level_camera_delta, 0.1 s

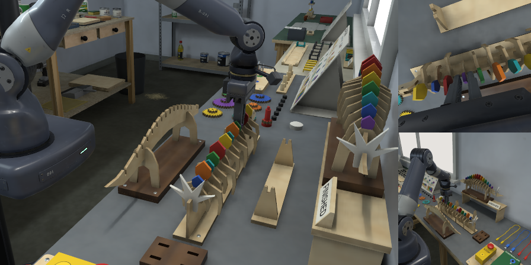R 115 380 896, -1 100 0, -35 0 -94, 15. Base. Camera 491, 2 42 91, 100 -4 0

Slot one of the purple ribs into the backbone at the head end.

R500500499500500499485 B500500500
